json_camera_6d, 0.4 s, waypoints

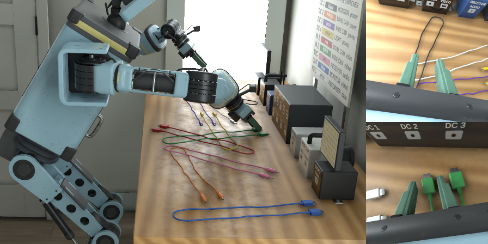R 266 13 1998, 63 62 48, 35 33 -88, 35. L 89 -246 2341, 68 72 15, -11 30 -95, 30. Base. Camera 679, 4 -94 -33
{"right": {"position": [0.266, 0.013, 1.998], "rotation": [0.699, -0.715, 0.008, 0.346, 0.329, -0.879], "gripper": 0.035}, "left": {"position": [0.089, -0.246, 2.341], "rotation": [0.722, -0.629, -0.287, -0.111, 0.304, -0.946], "gripper": 0.030}, "base": [0.000, 0.000, 0.000]}

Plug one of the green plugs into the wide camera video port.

{"right": {"position": [0.266, 0.023, 2.001], "rotation": [0.699, -0.715, 0.008, 0.346, 0.329, -0.879], "gripper": 0.035}, "left": {"position": [0.089, -0.246, 2.341], "rotation": [0.722, -0.629, -0.287, -0.111, 0.304, -0.946], "gripper": 0.030}, "base": [0.000, 0.000, 0.000]}
